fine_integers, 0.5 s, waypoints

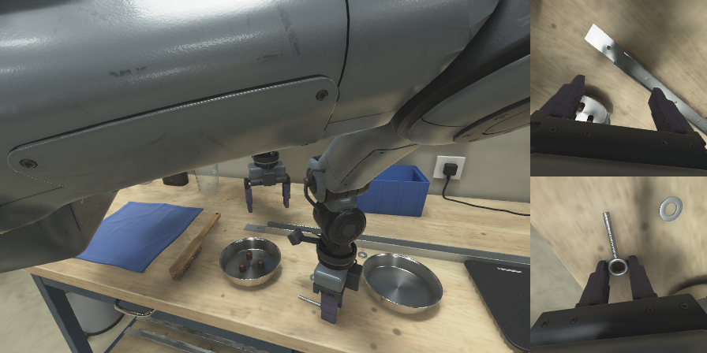R 446 -103 12, 0 0 -100, 74 67 0, 31. L 410 187 105, 0 0 -100, 99 -12 0, 94. Base. Camera 232 -416 452, 26 89 -38, 95 -30 -5
44618,-10344,1222,12773,28674,-40,3069,40955,18661,10471,-23541,-20786,49,9400,0,0,0

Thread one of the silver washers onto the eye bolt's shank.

45109,-10540,6472,14527,29287,1292,144,41678,15562,9857,-24800,-19245,63,5400,-7,3,-2
